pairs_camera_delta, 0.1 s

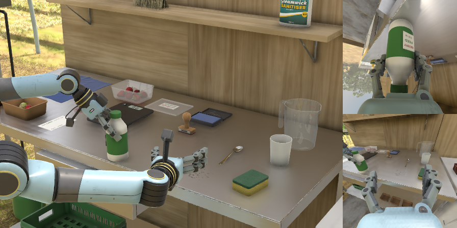R 25 99 1397, 29 -28 91, 96 9 -28, 104. L -167 62 1733, 65 70 29, -1 -37 93, 64. Camera 791, -1 -93 -37

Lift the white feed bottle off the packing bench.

R: position x=+0 y=+0 z=+0 rotation rx=-0.1 ry=+0.0 rz=+0.0 | L: position x=+0 y=-8 z=-3 rotation rx=+0.3 ry=+0.0 rz=+0.0 grip=-8
